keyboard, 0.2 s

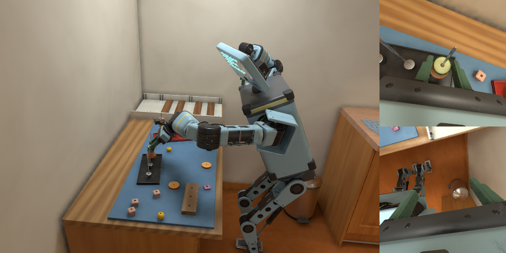R 361 566 1831, 0 100 0, 9 0 100, 110. L -185 771 1314, -70 71 -1, -2 -1 100, 40. Base. Camera 1761, 1 45 89, 100 -2 0

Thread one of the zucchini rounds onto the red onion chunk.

L> z8
